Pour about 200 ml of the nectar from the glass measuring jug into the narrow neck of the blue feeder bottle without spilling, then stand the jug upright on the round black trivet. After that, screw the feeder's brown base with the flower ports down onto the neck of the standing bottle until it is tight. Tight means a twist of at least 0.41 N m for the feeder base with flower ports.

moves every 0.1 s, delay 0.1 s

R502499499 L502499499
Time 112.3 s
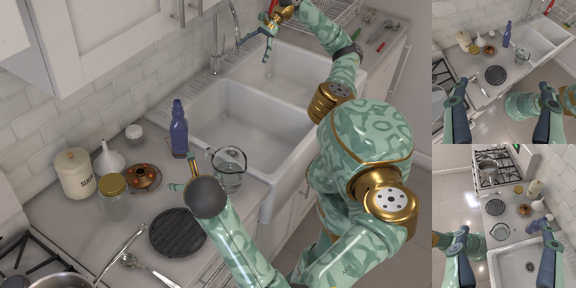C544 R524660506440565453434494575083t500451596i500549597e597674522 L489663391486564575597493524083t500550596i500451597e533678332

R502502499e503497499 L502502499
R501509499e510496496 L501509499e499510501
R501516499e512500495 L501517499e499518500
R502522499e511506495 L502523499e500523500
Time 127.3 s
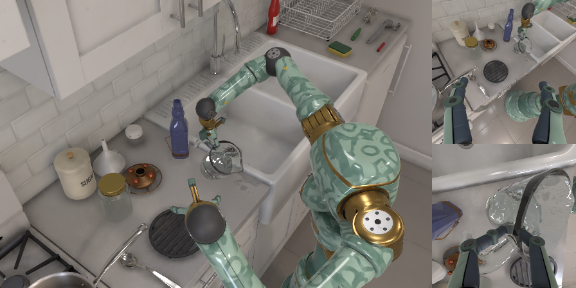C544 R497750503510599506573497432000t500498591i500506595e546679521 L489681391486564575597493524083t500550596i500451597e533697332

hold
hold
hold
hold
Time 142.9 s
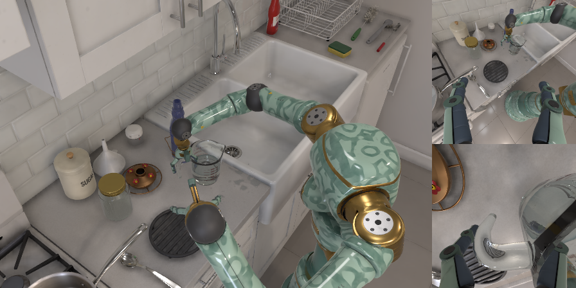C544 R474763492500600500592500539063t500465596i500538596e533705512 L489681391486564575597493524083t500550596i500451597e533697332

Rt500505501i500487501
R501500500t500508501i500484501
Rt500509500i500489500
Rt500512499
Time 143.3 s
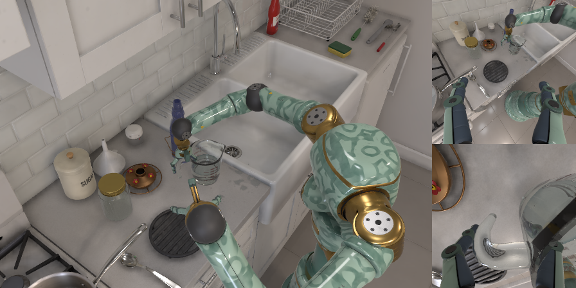C544 R474763492500600500592500539054t500465597i500530597e533705512 L489681391486564575597493524083t500550596i500451597e533697332

hold
Rt500510500i500492500
Rt500509500
hold
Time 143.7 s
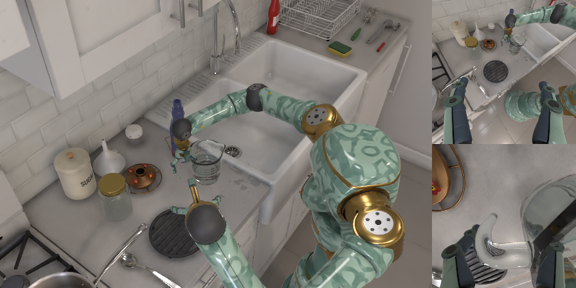C544 R474763492500600500592500539054t500466597i500531597e533705512 L489681391486564575597493524083t500550596i500451597e533697332

R501499499
hold
Rt500510500
Rt500522496i500475495
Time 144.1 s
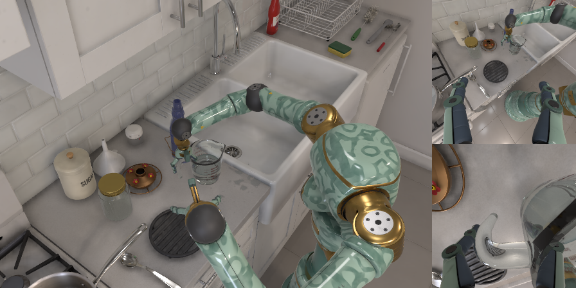C544 R474763492500600500592500539054t500466597i500531597e533705512 L489681391486564575597493524083t500550596i500451597e533697332

Rt500536488i500456481
Rt500544479i500449466
Rt500544478
hold
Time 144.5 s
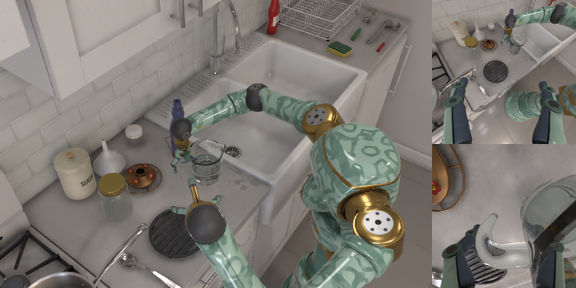C544 R474763492500600500592500539051t500467597i500529596e533705512 L489681391486564575597493524083t500550596i500451597e533697332

Ri500450467
Rt500543479i500451469
hold
hold
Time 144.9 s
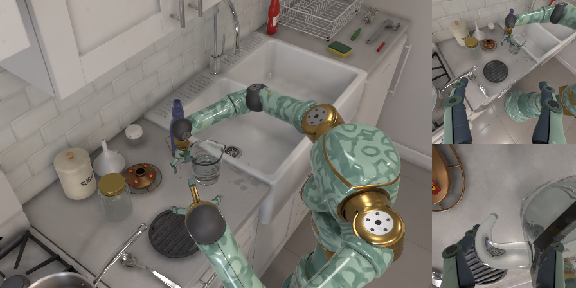C544 R474763492500600500592500539050t500467597i500529596e533705512 L489681391486564575597493524083t500550596i500451597e533697332

hold
Rt500543480i500451470
hold
hold
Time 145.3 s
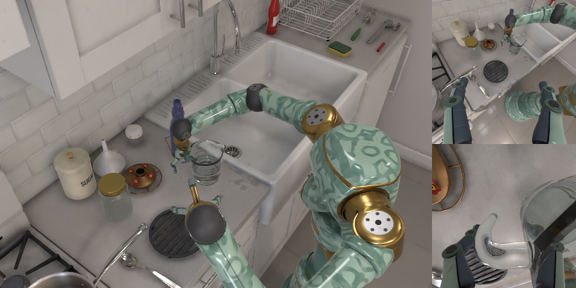C544 R474763492500600500592500539050t500467597i500529596e533705512 L489681391486564575597493524083t500550596i500451597e533697332

hold
hold
hold
R501498500
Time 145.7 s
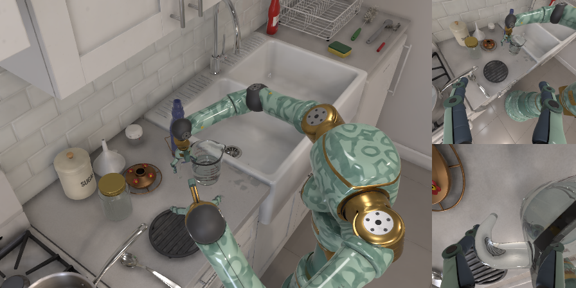C544 R474763492500600500592500539050t500467597i500529596e533705512 L489681391486564575597493524083t500550596i500451597e533697332

R501497500
R501495499
R501494499
R501493499
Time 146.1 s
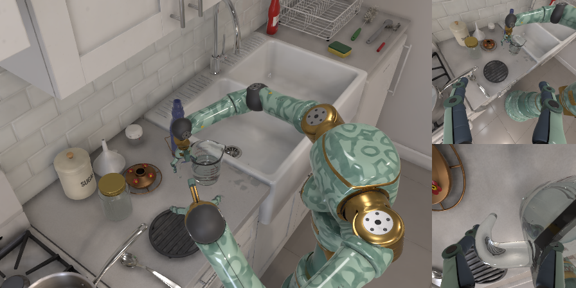C544 R474762492499600500592501539050t500467597i500528596e533705512 L489681391486564575597493524083t500550596i500451597e533697332

R502493499t500543480i500452471
R502494499t500542483i500454473
R502494499
Rt500541485i500456476
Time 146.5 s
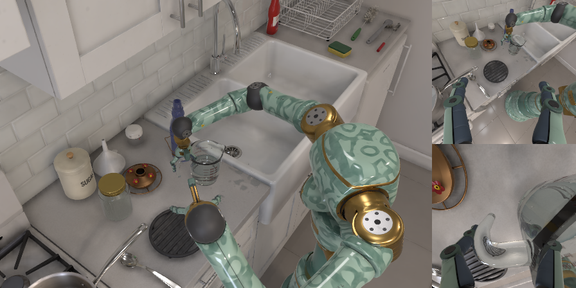C544 R474761492499600499592501539050t500465596i500527597e534704513 L489681391486564575597493524083t500550596i500451597e533697332

Rt500540486i500457477
Ri500458478
Rt500539487
Rt500544481i500455473 L502501500
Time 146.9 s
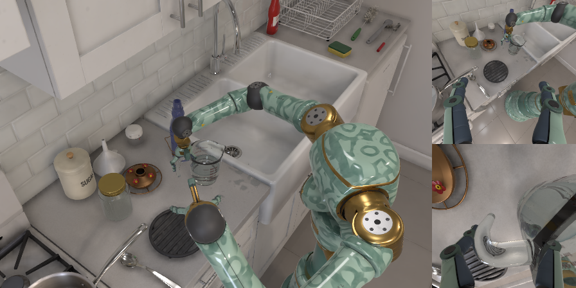C544 R474761492498600499592502539050t500465596i500527597e534704513 L489681391486564575597493524083t500550596i500451597e533697332

Rt500546479i500453469 L505506507503499501500
Rt500546478i500453468 L510513515505499503500
L514522524508498504500
L517529532511498504500
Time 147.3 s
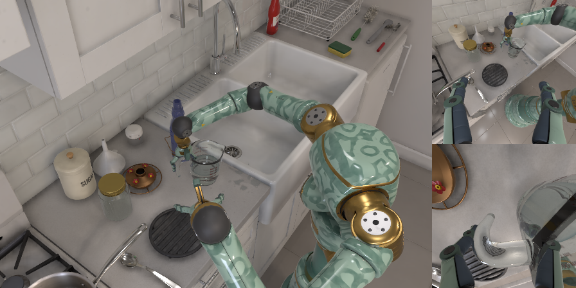C544 R474761492499600499592502539050t500465596i500526597e534704513 L492687398482558579597495526083t500550596i500451597e535704331

R501496499 L519531535512498505500
R501495499501500498500t500547477 L519531535511497505500
R502493499 L519531535511497505500
R502493499501500497500 L519531535512497505500
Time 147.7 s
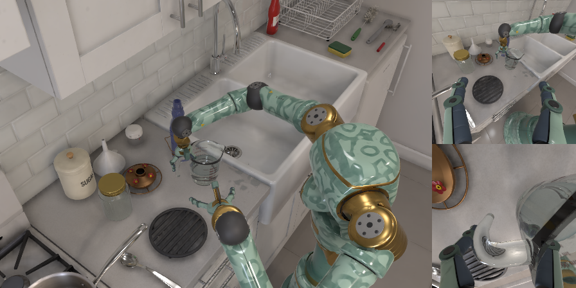C544 R474761492499600499592501539050t500464596i500525597e533704513 L499700412476544586596497528083t500550596i500451597e539715333

R502493499 L519531535512498505500
R501493499 L519531534512498505500
R501490499501500497500 L519531535512497505500
R502491499 L518530534511497505500
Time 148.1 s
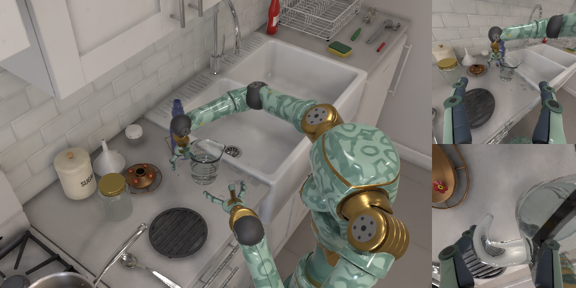C544 R474758492501600500592499539050t500464596i500525597e533703513 L507715430469523592595498532083t500550596i500451597e549736343

R502493499502500497500 L516526530509497505500
L514522525508498504500
L511517519506499503500
L508512513504499502500
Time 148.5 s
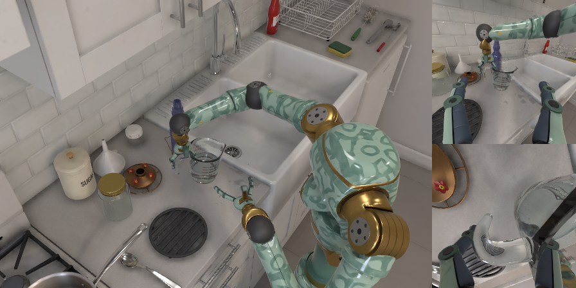C544 R474758492502600501592498539050t500463596i500524597e532703512 L513725442466509593594500535083t500550596i500451597e559746353

L505506506503499501500
L502502501
R502496499501500498500
hold
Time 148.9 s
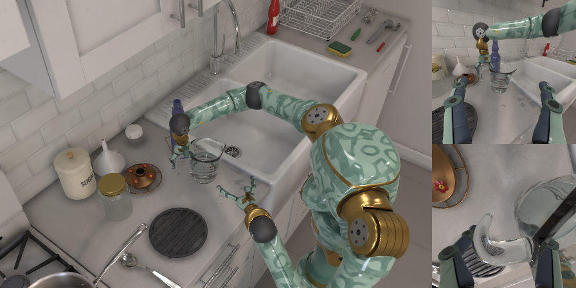C544 R474758492502600501592498539050t500463596i500524597e532703512 L514727444465507593594500535083t500550596i500451597e561747354

hold
hold
L502498498
L503498498
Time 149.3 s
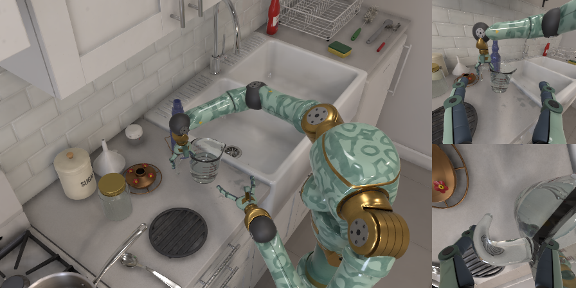C544 R474757492503600501592497539050t500463596i500524597e532703512 L514727444465507593594500535083t500550596i500451597e561747354

hold
hold
hold
hold
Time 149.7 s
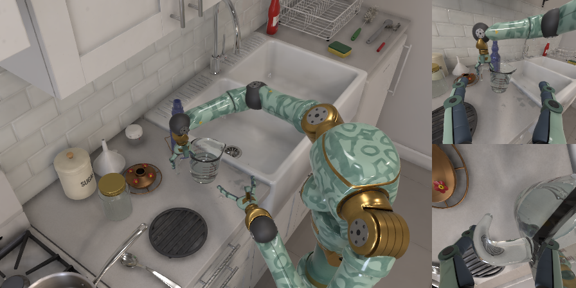C544 R474757492503600501592497539050t500463596i500524597e532703512 L514726444465507593594500535083t500550596i500451597e561747354

hold
hold
hold
hold
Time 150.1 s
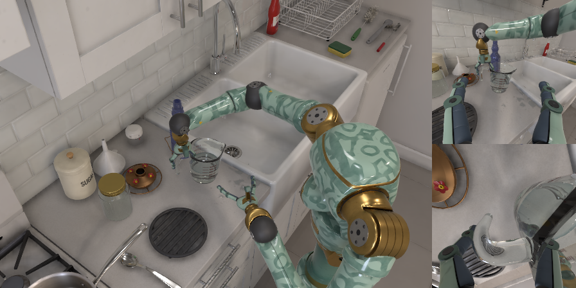C544 R474757492503600501592497539050t500463596i500524597e532703512 L514726444465507593594500535083t500550596i500451597e561747354

hold
hold
hold
hold
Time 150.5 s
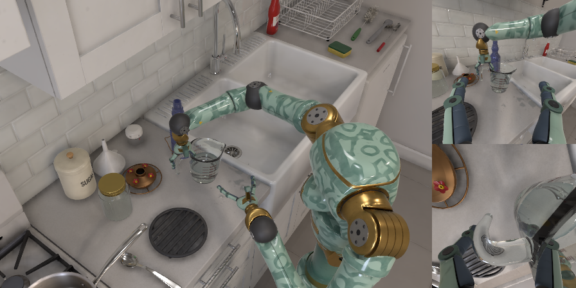C544 R474757492503600501592497539050t500463596i500524597e532703512 L514726444465507593594500535083t500550596i500451597e561747354

hold
hold
hold
hold
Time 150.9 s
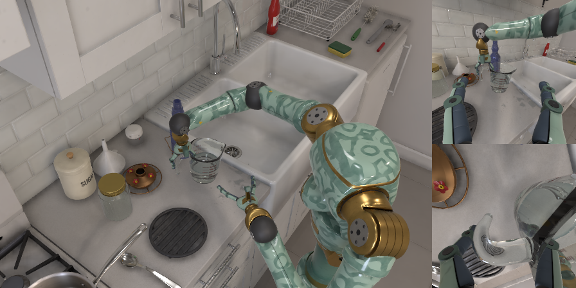C544 R474757492503600501592497539050t500463596i500524597e532703512 L514726444465507593594500535083t500550596i500451597e561747354

hold
R501491498502500497500
R499485497502499496500
R495478495503496496500
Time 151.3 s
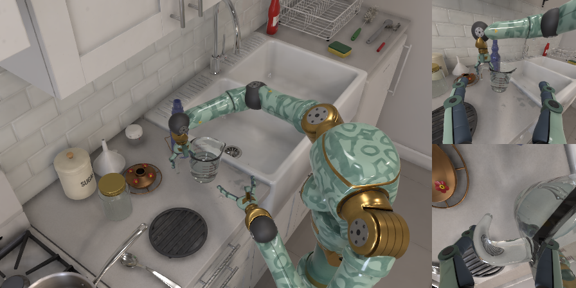C544 R474755491504600502592495540050t500463596i500524597e531703512 L514726444465507593594500535083t500550596i500451597e561747354

R491474492503493496500
R489476490503490496500
R488482489502488497500
R488486490501487498500
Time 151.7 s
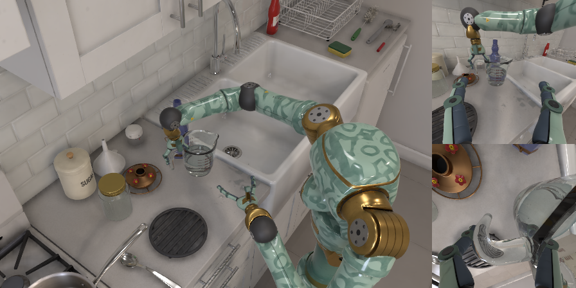C544 R469747488507600505586492550050t500463596i500524597e527701508 L514726444465507593594500535083t500550596i500451597e561747354

R489487490501487499500 L502499499
R489487490501488499500t500550477
R489488490501488499500
R489488491501487499500
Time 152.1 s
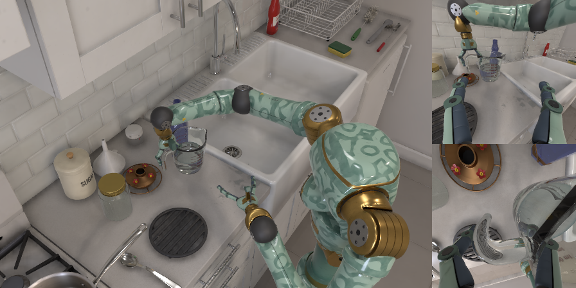C544 R463743484506600506575492566050t500463595i500524597e522700504 L514726444465507593594500535083t500550596i500451597e561747354

R489487491501487499500
R490488491502488499500
R491488492502488499500
R491487492502488499500
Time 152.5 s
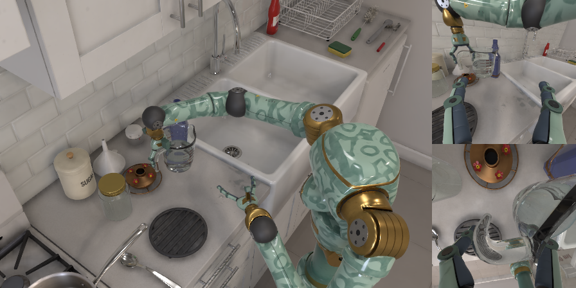C544 R458740481504600507561492579050t500463595i500524597e517699498 L514726444465507593594500535083t500550596i500451597e561747354

R491487492501487499500
R491487492501487499500
R492485493501488500500
R492481495499488501500
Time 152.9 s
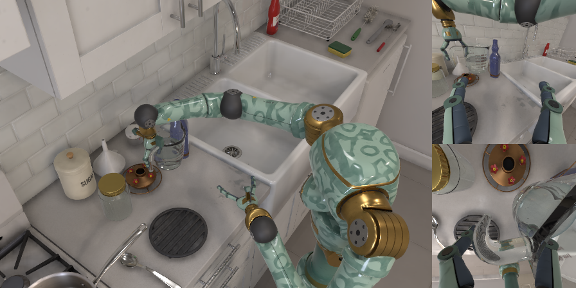C544 R453735478503600507544492589050t500463595i500524597e513697493 L514726444465507593594500535083t500550596i500451597e561748354

R494478497497489501500
R498474500495492502500
R501470504492496503500
R504469507491498504500
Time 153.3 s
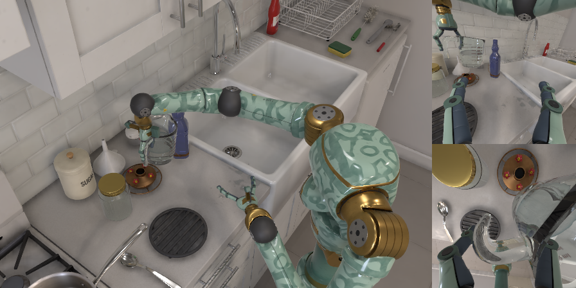C544 R450725478498600497531504595050t500463595i500524597e513692493 L514726444465507593594500535083t500550596i500451597e561748354

R506469509490500504500
R506471510490500504500
R506475510490500504500
R507479511491500504500
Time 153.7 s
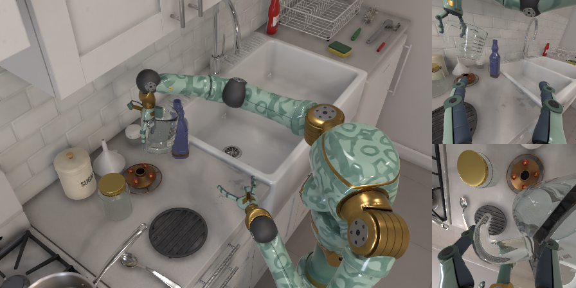C544 R451715482492598481530520593050t500463595i500524597e515689497 L514726444465507593594500535083t500550596i500451597e561748354

R508483512492500504500
R507486512492500503500
R507488512493500503500
R507490511494500502500
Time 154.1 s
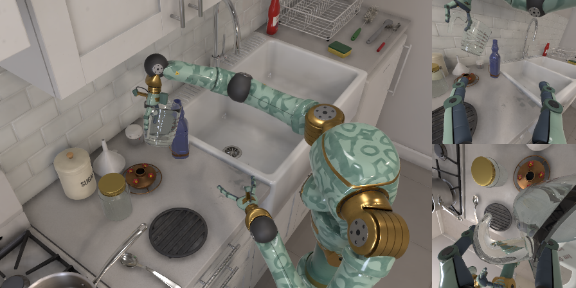C544 R453709488485593465528537588050t500463595i500524597e520689504 L514726444465507593594500535083t500550596i500451597e561747354

R507490510494500502500
R505491507495500502500
R504493505497500502500
R504494503498500501500
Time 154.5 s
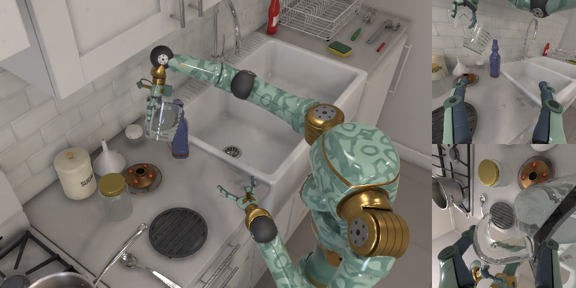C544 R455706492482588457526546585050t500463595i500524597e522689506 L514726444465507593594500535083t500550596i500451597e561747354

R504494502498500501500
R504495501
R503496501500500500500
R503496500500500500500
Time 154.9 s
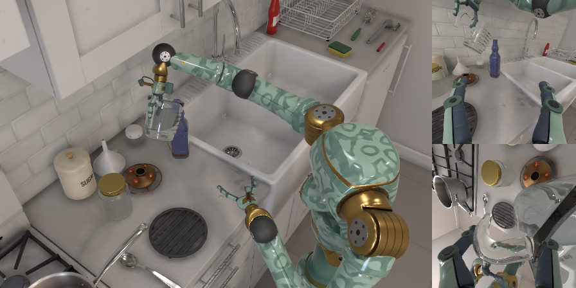C544 R455705493482587454526549583050t500463595i500524597e523689507 L514726444465507593594500535083t500550596i500451597e561747354

hold
hold
hold
hold
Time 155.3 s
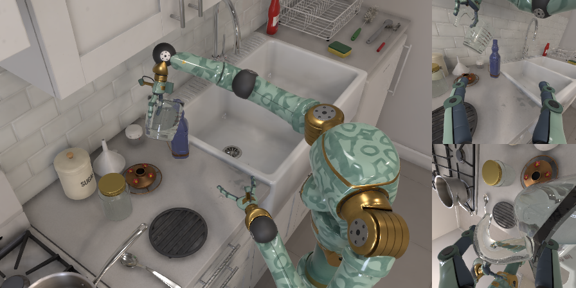C544 R455705493481586453526550583050t500463595i500524597e523689507 L514726444465507593594500535083t500550596i500451597e561747354

Ri500457467
R503497498
hold
hold
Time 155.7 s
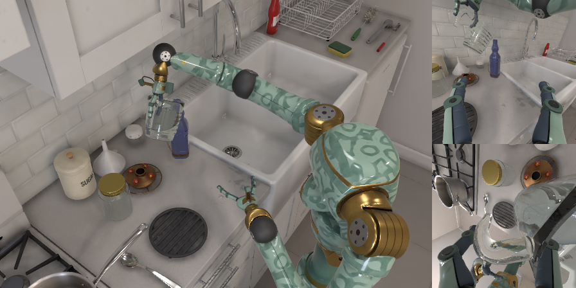C544 R455705492482587453526550583050t500464595i500524597e523689507 L514726444465507593594500535083t500550596i500451597e561747354

hold
hold
hold
hold
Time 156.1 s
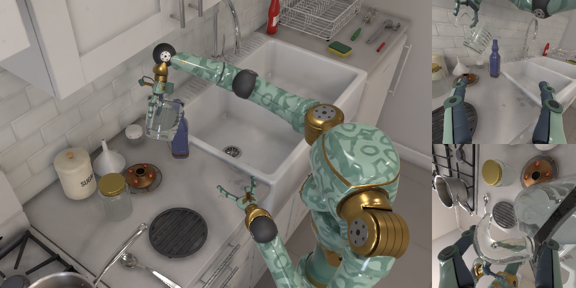C544 R455705492481586453526550583050t500464595i500524597e523689507 L514726444465507593594500535083t500550596i500451597e561747354

hold
hold
hold
hold
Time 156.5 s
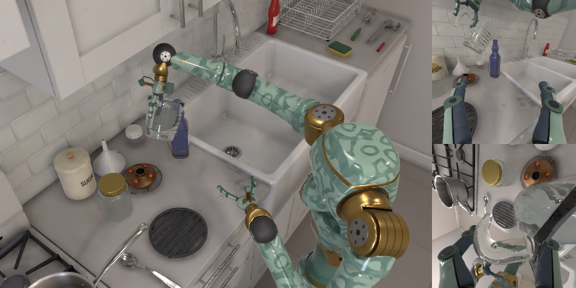C544 R455705492481586453526550583050t500464595i500524597e523689507 L514726444465507593594500535083t500550596i500451597e561747354

R503496500
R504496500500500500500
R504496501499500500500
R504496501499500500500
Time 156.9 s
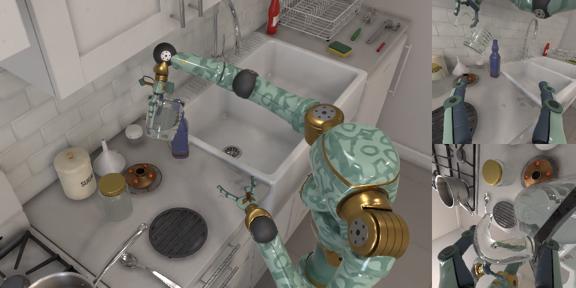C544 R456705493481586452526551582050t500464595i500525597e524689507 L514726444465507593594500535083t500550596i500451597e561747354

R504496501499500500500
R505496501498500500500
hold
R504496500499499500500
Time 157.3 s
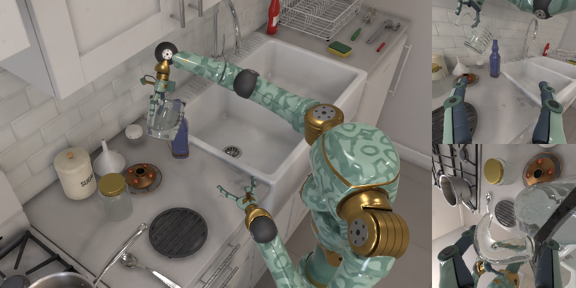C544 R456705494481584449526554580050t500464595i500525597e524689508 L514726444465507593594500535083t500550596i500451597e561747354

R504496500
R503496500500500499500
hold
R503497499501500500500
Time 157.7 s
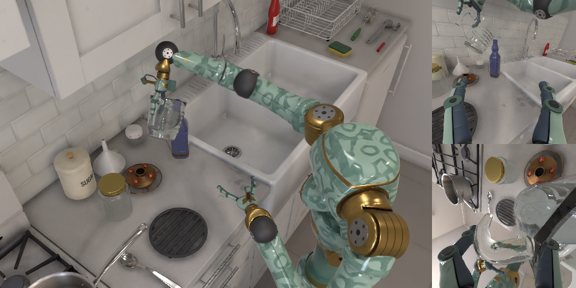C544 R457705494482583447525556579050t500464595i500525597e524689508 L514726444465507593594500535083t500550596i500451597e561747354

hold
hold
hold
hold
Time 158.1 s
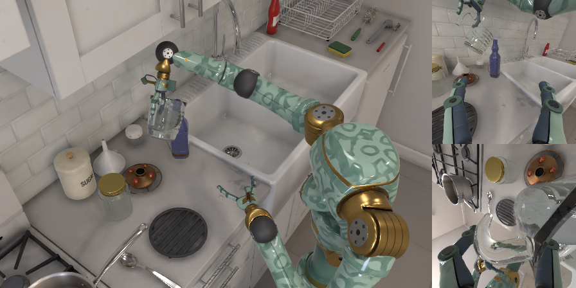C544 R457705494482583447525556579050t500464595i500525597e524689508 L514726444465507593594500535083t500550596i500451597e561747354

hold
hold
hold
Rt500550477i500456466
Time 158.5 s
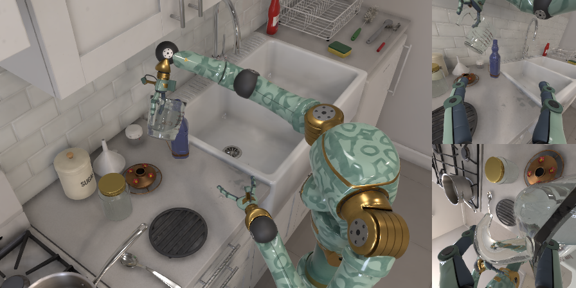C544 R457705494482583447525556579050t500464595i500525597e524689508 L514726444465507593594500535083t500550596i500451597e561747354

hold
hold
hold
hold
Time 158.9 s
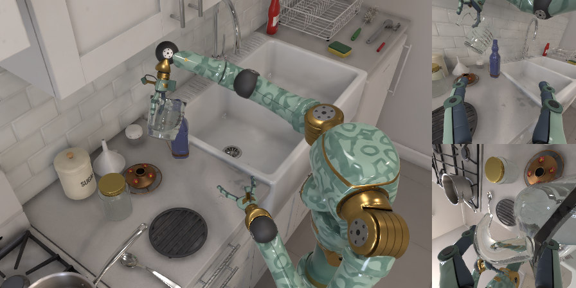C544 R457705494482583447525556579050t500464595i500525597e524689508 L514726444465507593594500535083t500550596i500451597e561747354

hold
hold
hold
hold
